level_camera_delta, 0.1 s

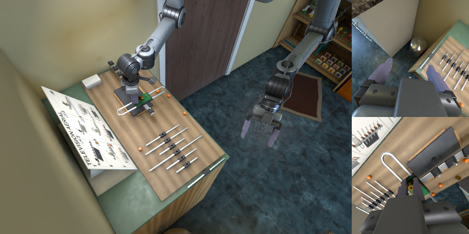R -155 824 620, 0 100 0, -13 0 99, 17. L 340 760 393, -22 76 -61, -94 0 34, 94. Base. Camera 967, 3 84 54, 100 -4 0

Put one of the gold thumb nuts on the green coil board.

R500500503500530500483 L500500500
